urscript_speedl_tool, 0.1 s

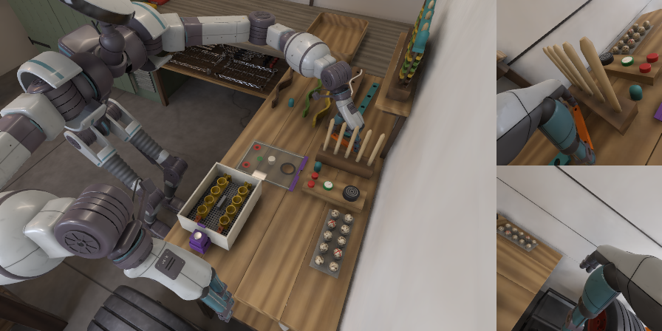R -116 597 171, -1 100 0, 90 1 -44, 119, tips 21 -14 152, 30 130 154, 6 130 155. L 362 829 792, 1 100 -1, -64 1 77, 72, tips 21 5 154, 21 -119 155, 9 -56 79. Base. Camera 880, -1 78 63, 100 2 0

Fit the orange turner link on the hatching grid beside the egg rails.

speedl(in_tool([0.000, 0.000, 0.000, 0.00, 0.00, 0.00]), a=5) # right
rq_move(0) # right
set_thumb([0.000, 0.000, 0.000]) # right
set_index([0.000, 0.000, 0.000]) # right
set_middle([0.000, 0.000, 0.000]) # right
speedl(in_tool([0.013, 0.077, -0.188, -0.02, 0.01, -0.13]), a=5) # left
rq_move(135) # left
set_thumb([0.000, 0.000, 0.000]) # left
set_index([0.000, 0.000, 0.000]) # left
set_middle([0.000, 0.000, 0.000]) # left
set_base([0.000, 0.000, 0.00])
